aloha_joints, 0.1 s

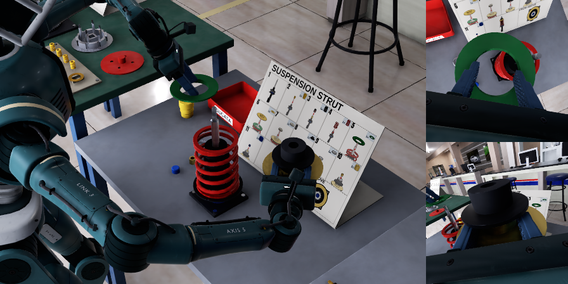R joints 71 62 -87 68 8 58 -110, 590 -300 1084, 47 88 0, 88 -47 0, 54. L joints 94 37 -88 119 67 -82 -109, 469 81 1074, 49 -11 -87, -22 -98 0, 56. Torso joints 448. Base. Camera 147 -1304 2022, 20 75 -63, 96 -29 -4
[1.641, 0.642, -1.538, 2.085, 1.161, -1.435, -1.895, 0.51, 1.233, 1.084, -1.517, 1.186, 0.137, 1.004, -1.918, 0.49, 0.448, 0.000, 0.000, 0.000]

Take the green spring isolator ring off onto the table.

[1.573, 0.781, -1.588, 2.201, 1.059, -1.403, -1.846, 0.56, 1.232, 1.086, -1.515, 1.191, 0.142, 1.003, -1.922, 0.38, 0.449, 0.000, 0.000, 0.000]
